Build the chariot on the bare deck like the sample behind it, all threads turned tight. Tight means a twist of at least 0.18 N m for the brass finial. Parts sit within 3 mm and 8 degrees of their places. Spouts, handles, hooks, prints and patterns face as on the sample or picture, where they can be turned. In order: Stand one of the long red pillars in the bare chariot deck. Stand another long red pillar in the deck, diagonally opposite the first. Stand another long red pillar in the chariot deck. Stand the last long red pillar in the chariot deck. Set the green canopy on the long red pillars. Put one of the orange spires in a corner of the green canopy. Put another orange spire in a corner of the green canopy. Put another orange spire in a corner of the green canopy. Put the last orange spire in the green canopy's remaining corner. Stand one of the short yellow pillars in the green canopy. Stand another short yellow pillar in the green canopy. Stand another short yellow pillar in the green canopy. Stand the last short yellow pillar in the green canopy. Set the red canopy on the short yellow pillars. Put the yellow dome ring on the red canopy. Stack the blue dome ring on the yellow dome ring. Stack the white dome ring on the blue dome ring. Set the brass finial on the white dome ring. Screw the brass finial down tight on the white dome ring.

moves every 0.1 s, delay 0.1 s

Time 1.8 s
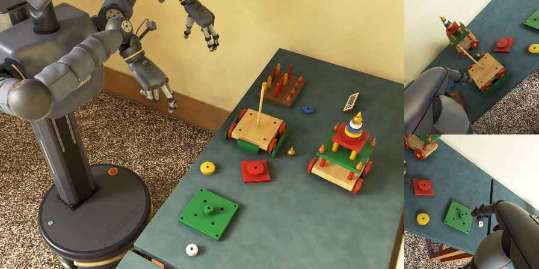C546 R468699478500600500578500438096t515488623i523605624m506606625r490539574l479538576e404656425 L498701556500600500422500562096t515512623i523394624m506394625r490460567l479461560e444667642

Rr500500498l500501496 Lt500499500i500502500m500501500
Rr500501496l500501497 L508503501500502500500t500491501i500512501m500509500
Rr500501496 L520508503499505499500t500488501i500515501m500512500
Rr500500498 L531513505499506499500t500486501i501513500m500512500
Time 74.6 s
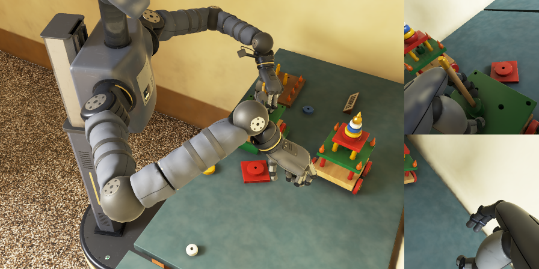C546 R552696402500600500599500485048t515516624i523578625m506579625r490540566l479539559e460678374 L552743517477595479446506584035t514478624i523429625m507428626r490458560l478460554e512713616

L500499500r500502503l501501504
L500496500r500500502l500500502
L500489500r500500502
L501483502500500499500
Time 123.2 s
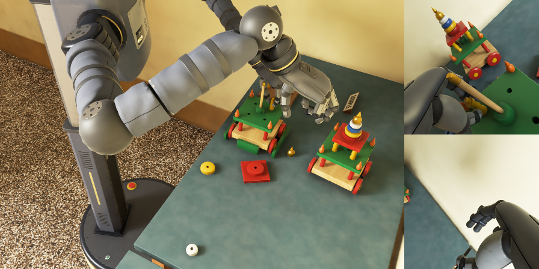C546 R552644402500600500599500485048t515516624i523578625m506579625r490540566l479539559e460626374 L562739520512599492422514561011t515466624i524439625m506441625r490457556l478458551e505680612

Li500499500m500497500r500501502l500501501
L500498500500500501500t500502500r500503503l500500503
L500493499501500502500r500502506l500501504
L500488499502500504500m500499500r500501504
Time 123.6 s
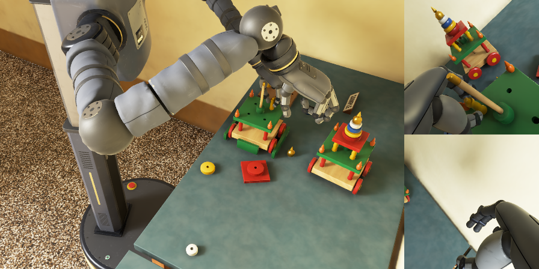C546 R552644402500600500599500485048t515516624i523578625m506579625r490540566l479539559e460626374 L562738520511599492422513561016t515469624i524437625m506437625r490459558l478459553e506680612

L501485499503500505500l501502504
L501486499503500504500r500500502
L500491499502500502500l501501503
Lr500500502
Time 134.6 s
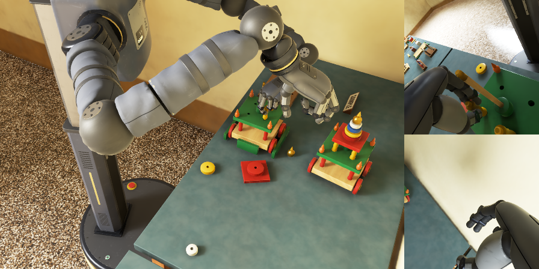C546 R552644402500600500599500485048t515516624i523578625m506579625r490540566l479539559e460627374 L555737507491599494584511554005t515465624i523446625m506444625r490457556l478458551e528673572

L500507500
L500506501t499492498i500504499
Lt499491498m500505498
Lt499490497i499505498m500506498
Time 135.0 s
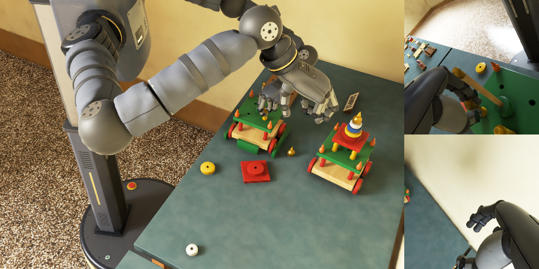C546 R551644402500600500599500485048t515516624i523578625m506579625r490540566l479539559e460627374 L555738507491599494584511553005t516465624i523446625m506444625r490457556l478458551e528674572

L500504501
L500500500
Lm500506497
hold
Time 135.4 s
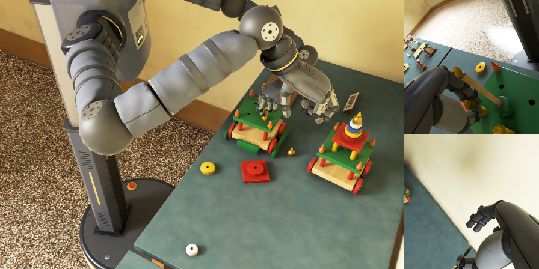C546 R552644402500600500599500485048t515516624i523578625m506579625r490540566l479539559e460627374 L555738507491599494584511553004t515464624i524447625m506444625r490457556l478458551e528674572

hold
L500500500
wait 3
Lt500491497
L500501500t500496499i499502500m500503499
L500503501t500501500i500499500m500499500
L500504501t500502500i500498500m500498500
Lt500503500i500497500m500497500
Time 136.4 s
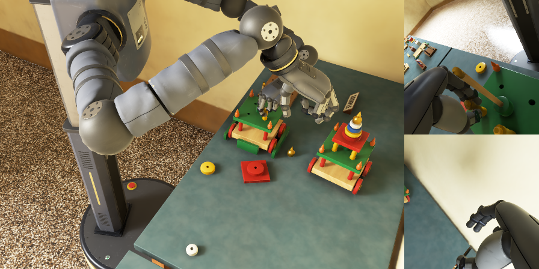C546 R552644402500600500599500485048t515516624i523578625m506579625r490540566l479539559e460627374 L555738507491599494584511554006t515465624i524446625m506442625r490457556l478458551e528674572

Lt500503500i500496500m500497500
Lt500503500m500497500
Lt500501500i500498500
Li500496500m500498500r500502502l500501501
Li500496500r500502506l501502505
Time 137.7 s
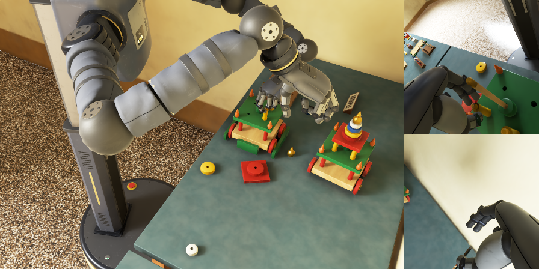C546 R552644402500600500599500485048t515516624i523578625m506579625r490540566l479539559e460627374 L555733507495600497584506554018t515470624i524437625m506437625r490460564l478461559e528671574

hold
Lm501501500
L500500500t500496500i500504500m501505500
hold
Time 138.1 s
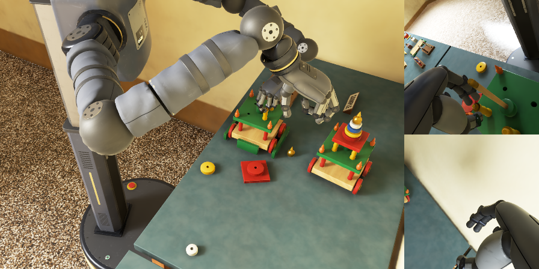C546 R552644402500600500599500485048t515516624i523578625m506579625r490540566l479539559e460627374 L555732507495600497584505554017t515470624i524437625m506438625r490460566l478461559e528671574

Li500504500m500505500
Lt500497500i500504500
Lt500497500m500500499
Lt500499500i500501500m500501499
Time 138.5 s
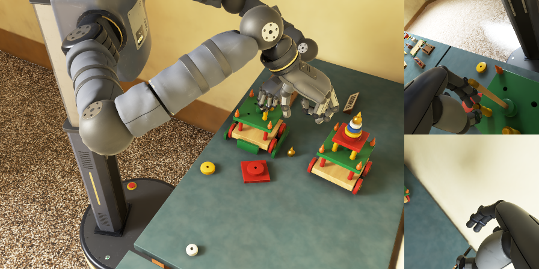C546 R552644402500600500599500485048t515516624i523578625m506579625r490540566l479539559e460627374 L555732507495600497584506554008t515465624i524442625m507442626r490460566l478461559e528671574

Lt500497499i499502499m500504499
Lt501494498i499503499m499506499r500500497l501500497
Lt501493498i499504499m499506498
Lt500495498i500502499m499505498r500500497
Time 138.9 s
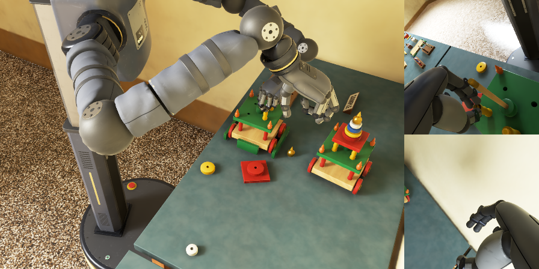C546 R552644402500600500599500485048t515516624i523578625m506579625r490540566l479539559e460627374 L555732507495600497584506554003t516463624i523445625m506444626r490460564l479461558e529671574

Lm500505498r500500497l501500498
Lt500495499i500501500l500500498
Lr500500497l500500498
Lr500499497l500500498
L500503501
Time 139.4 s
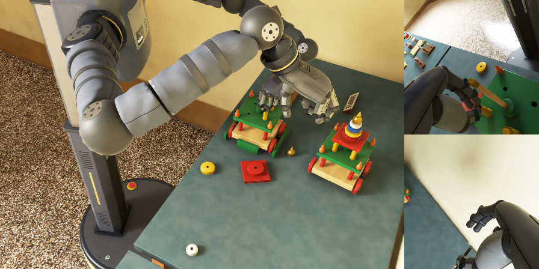C546 R552644402500600500599500485048t515516624i523578625m506579625r490540566l479539559e460627374 L555732507495600497584506554003t515463624i523446625m506444626r490460560l479461554e528671574

L501506502r500499498l500499498
L501509502
L500512502t500494498i500502499r500499498
L500514501t500493497m500506497l500499499
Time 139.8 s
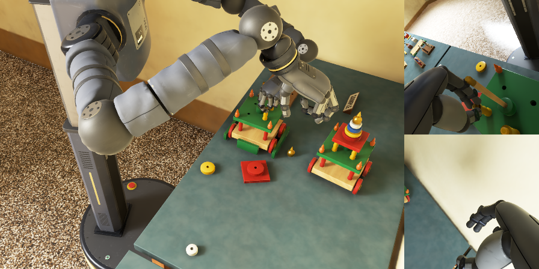C546 R551644402500600500599500485048t515516624i523578625m506579625r490540566l479539559e460627374 L555734507495600497584506554003t516463624i523446625m506444626r490459557l478460552e528672574

L501514501i499502499r500499499
L500515502t500492498i499503499r499499499l500499499
hold
hold
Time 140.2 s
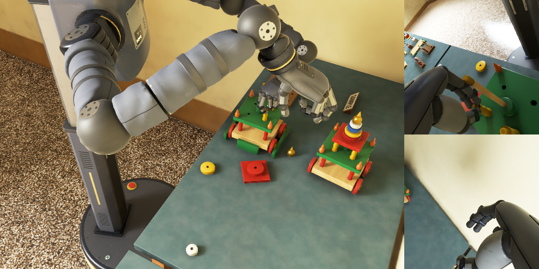C546 R551644402501600500599499485048t515516624i523578625m506579625r490540566l479539559e460627374 L555734507495600496584506554002t516462623i523446624m507444625r490458556l478458551e528673573

Lr500499500
hold
L501512502
L501507502
L500504502
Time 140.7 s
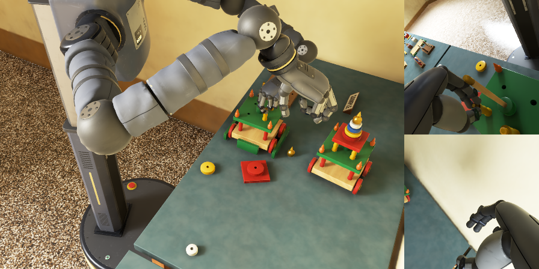C546 R551644402500600500599500485048t515516624i523578625m506579625r490540566l479539559e460627374 L555734507495600497584506554002t516462623i524446624m507444626r490457556l478458551e528673573

L500502502
L500501502
Lm499507497
hold
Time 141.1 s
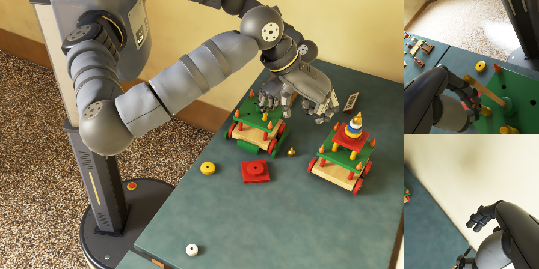C546 R552644402500600500599500485048t515516624i523578625m506579625r490540566l479539559e460627374 L555734507495600497584506554002t516462624i524445625m507443626r490457556l478458551e528672574

hold
Lt501492497i499504499m500507497
L500501501t500496499i500502500m500503499
L500500501t500501500i500499500m500499500
L500498501t500502500i500498500m500498500
L500495501t500503500i500497500m500497500
L500489500t500504500i500496500m500496500
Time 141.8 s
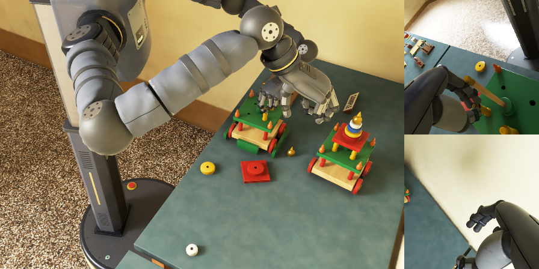C546 R552644402500600500599500485048t515516624i523578625m506579625r490540566l479539559e460627374 L555734507495600497584506554004t515463624i524444625m506443626r490457556l478458551e528672574

L502485501500499500500t500509500i500491500m500490499r500502502l500501502e503490505
L512485508500492500500t500509500i500491500r500503504l501502503
L522488516499485501500t500507501r500502507l501502505
L530490524499481501500i500497500l501501503
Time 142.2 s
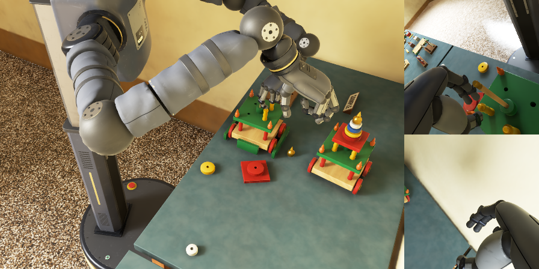C546 R552644402500600500599500485048t515516624i523578625m506579625r490540566l479539559e460627374 L557728508495600497581505558021t515471624i524435625m506433625r490459558l478460553e529669577

L532492529499481501500i500498500r500501503
L532494532499481500500r500500502l500500502
L530496534500481500500r500500502
L527499536500482500500r500500502e496495517
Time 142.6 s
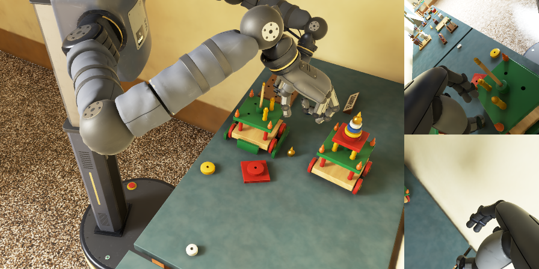C546 R552644402500600500599500485048t515516624i523578625m506579625r490540566l479539559e460627374 L571724520495600494562507578028t515475625i524432625m506432625r490460563l478461556e528667584

L525502538499482500500r500500502l501500502e495496518
L522506540499481500500
L519508541499481500500
L516510541499482500500
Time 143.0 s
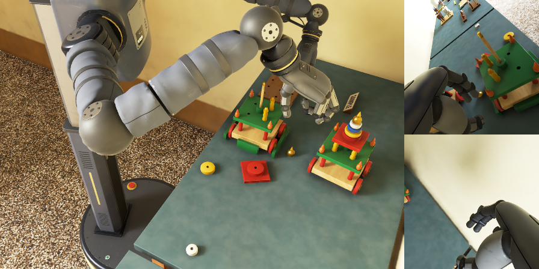C546 R552644402500600500599500485048t515516624i523578625m506579625r490540566l479539559e460627374 L582725536497600492537508592028t515475625i524432625m506432625r490460566l479461559e526666591

L513512541500482500500
L510516542500481500500
L508517542499481500500e486504521
L505519541499482500500e485504521
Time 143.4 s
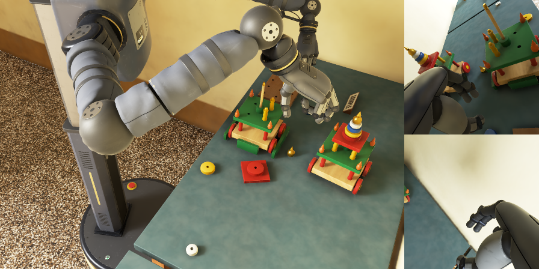C546 R552644402500600500599500485048t515516624i523578625m506579625r490540566l479539559e460627374 L588731555499600491510509599028t515475625i524432625m506432625r490460566l479461559e521669600

L502522540500482499500
L500524539500481499500
L498524539499481500500
L495526537499482500500
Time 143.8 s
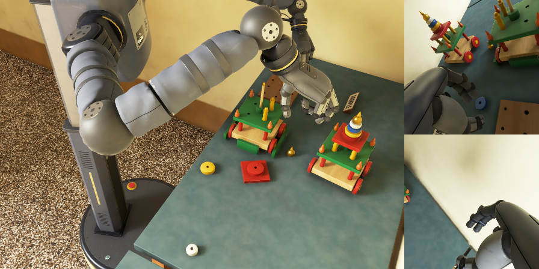C546 R552644402500600500599500485048t515516624i523578625m506579625r490540566l479539559e460627374 L590740572502599490482510598028t515475625i524432625m506432625r490460566l479461559e514672609

L494527534499482499500
L494525527500481499500
L494522520500482499500
L496513510500489499500
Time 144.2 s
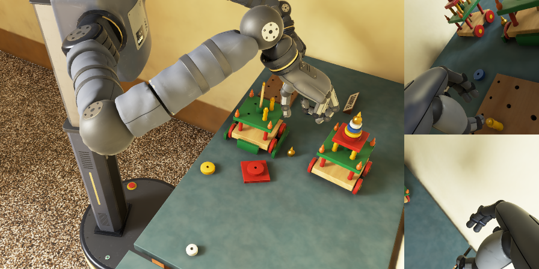C546 R552644402500600500599500485048t515516624i523578625m506579625r490540566l479539559e460627374 L588751587505599489455512589028t515475625i524432625m506432625r490460566l479461559e505676616

L498504503500497500500
hold
hold
hold
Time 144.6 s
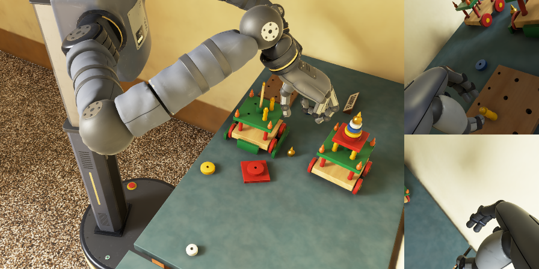C546 R552644402500600500599500485048t515516624i523578625m506579625r490540566l479539559e460627374 L587754590506599490447512584028t515475625i524432625m506432625r490460566l479461559e502677618

hold
L500515500t500494499i500504500m500504500
L500528500e509513482
L500527499t500495500i500504500m500504500
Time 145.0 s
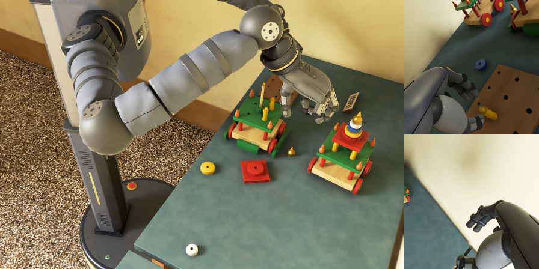C546 R551644402500600500599500485048t515516624i523578625m506579625r490540566l479539559e460627374 L587757590507599490447512584026t515473624i524433625m506433625r490460566l479461559e503679616

L501517500t500497500i500504500m500504500
L500509500t500497500i500504500m500504500
Lt500497500i500504500m500504500
Lt500497500i500504500m500505500
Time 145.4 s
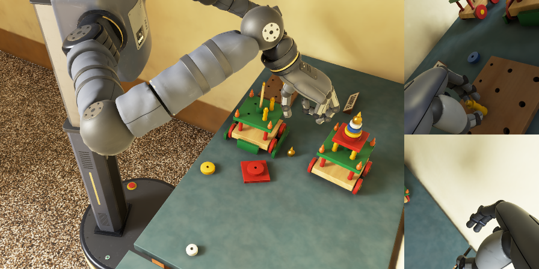C546 R552644402500600500599500485048t515516624i523578625m506579625r490540566l479539559e460627374 L587765590506599490447512584015t515468624i524437625m506438625r490460566l479461559e506683610

L499500500t500497500i500504500m500505500
Lt499500500i499500500m501500500
L500500500t500495499i499501500m500501499r500500499
L500497500t500492497i499502499m500502498r500500497l500500497
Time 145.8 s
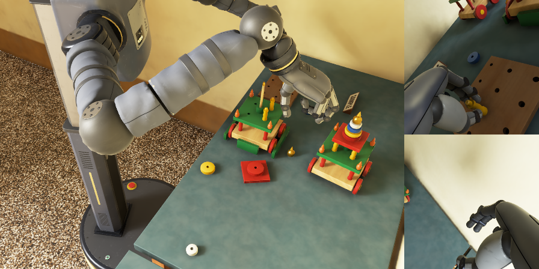C546 R552644402500600500599500485048t515516624i523578625m506579625r490540566l479539559e460627374 L587765590506599490447512584008t515465624i524442625m506442625r490460566l479461559e506683610

L500493500t501493498i500503499
L500488500i500504499m500504499r500500497
L500483499500499500500r500500497l501499498
L499474493500494500500r500500497l501499498
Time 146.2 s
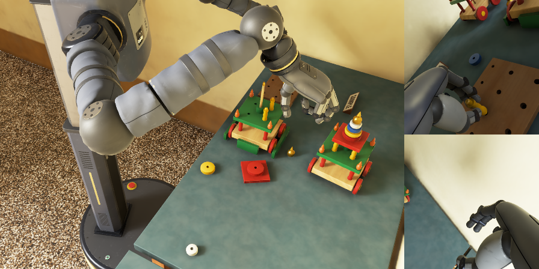C546 R552644402500600500599500485048t515516624i523578625m506579625r490540566l479539559e460627374 L587763590506599490447512584006t515463624i524442625m506442625r490460563l479461556e505681612

L497467483500488500500t500494498r500500497l501499498
L492463473500486500500t500493498r500500497l500500498e485469530
L490463466499486500500e491464524
L488468466499487500500t500492497i499504498m499504498r500499498l500500498e498466516
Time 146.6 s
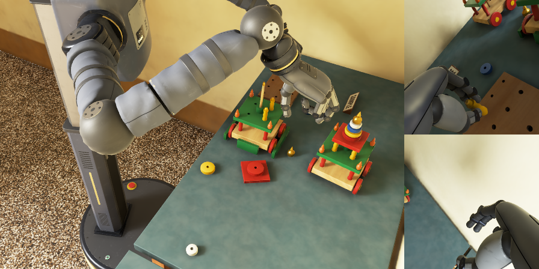C546 R552644402500600500599500485048t515516624i523578625m506579625r490540566l479539559e460627374 L586752585508599491437511577006t516464624i524442625m506443625r490460560l479460554e499672624

L488474468499489500500t501491497i499505498m499505498r500499498l500499498
L488478470499490501500t501490497
L486481470499490501500r500499499l500499499
L485482470499490501500e496503502
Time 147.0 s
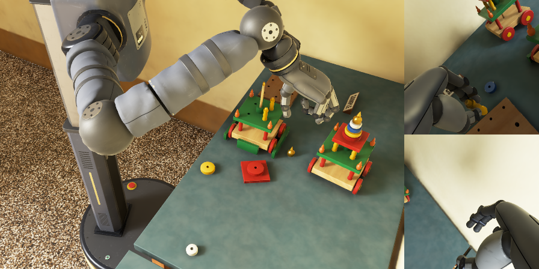C546 R552644402500600500599500485048t515516624i523578625m506579625r490540566l479539559e460627374 L581737569510599493424512563005t515463624i524443625m506444625r490459557l478459551e498659629

L483483468500490500500r499499499e494513500
L479484463500488500500
L475485458500486500500t500492498r500499499
L471490457500485500500t500491497
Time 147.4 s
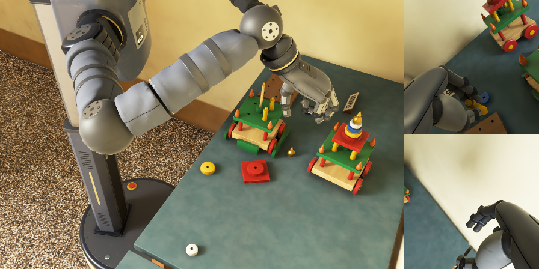C546 R552644402500600500599500485048t515516624i523578625m506579625r490540566l479539559e460626374 L573730555510599494415512551004t515463624i524443625m506444625r490458556l478458551e497663629

L468495458500485500500
L465502460500485500500r500499500
L465507463500485500500
L468511470500485500500e511530471
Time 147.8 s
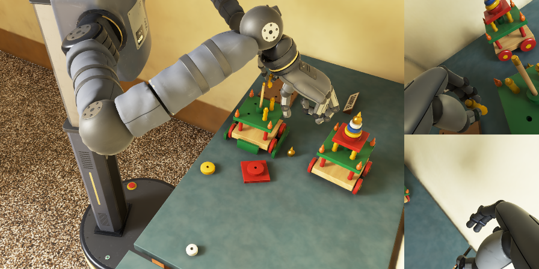C546 R552644402500600500599500485048t515516624i523578625m506579625r490540566l479539559e460626374 L559728537511599496406512530004t515463624i524443625m506444625r490457556l478458551e500674621

L475512479500487500500
L487507490
Lt500492497
Lt500493498i499504499m500503499
